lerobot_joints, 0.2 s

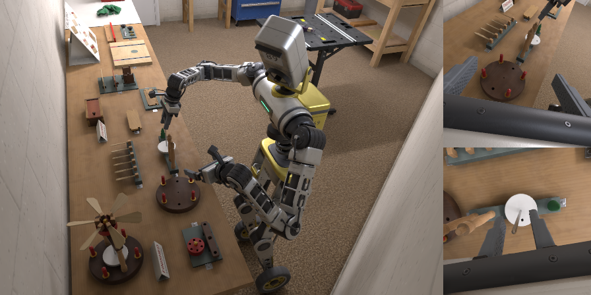R joints 60 53 -52 113 -114 96 45, 466 -238 173, 30 4 -95, 9 -100 -1, 36. L joints 25 33 6 124 89 -91 156, 408 156 282, 33 -82 -47, -93 -37 0, 110. Torso joints 467. Base. Camera 636 944 1101, -26 -70 -67, -95 31 5
{"right_j1.pos": 60.0, "right_j2.pos": 53.3, "right_j3.pos": -52.4, "right_j4.pos": 113.4, "right_j5.pos": -114.1, "right_j6.pos": 95.6, "right_j7.pos": 44.6, "right_grip.pos": 33, "left_j1.pos": 25.0, "left_j2.pos": 33.1, "left_j3.pos": 5.5, "left_j4.pos": 124.3, "left_j5.pos": 88.8, "left_j6.pos": -90.9, "left_j7.pos": 156.2, "left_grip.pos": 100, "t1.pos": 466.9, "forward.pos": 0.0, "left.pos": 0.0, "turn_left.pos": 0.0}

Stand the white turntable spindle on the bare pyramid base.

{"right_j1.pos": 58.7, "right_j2.pos": 53.0, "right_j3.pos": -53.2, "right_j4.pos": 112.6, "right_j5.pos": -115.7, "right_j6.pos": 93.8, "right_j7.pos": 44.3, "right_grip.pos": 33, "left_j1.pos": 30.2, "left_j2.pos": 38.2, "left_j3.pos": 10.8, "left_j4.pos": 119.9, "left_j5.pos": 97.0, "left_j6.pos": -95.6, "left_j7.pos": 156.9, "left_grip.pos": 100, "t1.pos": 466.9, "forward.pos": 0.0, "left.pos": 0.0, "turn_left.pos": 0.0}
